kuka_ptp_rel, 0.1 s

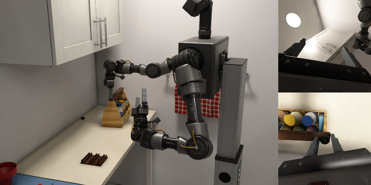R joints 62 -10 4 37 -40 -103 17, 697 -115 228, 0 0 -100, -50 87 0, 36. L joints -25 22 9 120 -31 64 111, 303 240 378, 26 -59 77, 56 -55 -62, 110. Torso joints 937. Base. Camera -344 1582 824, 42 -86 -28, -90 -44 -1

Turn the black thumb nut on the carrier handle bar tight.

R: GRIP(0.4)
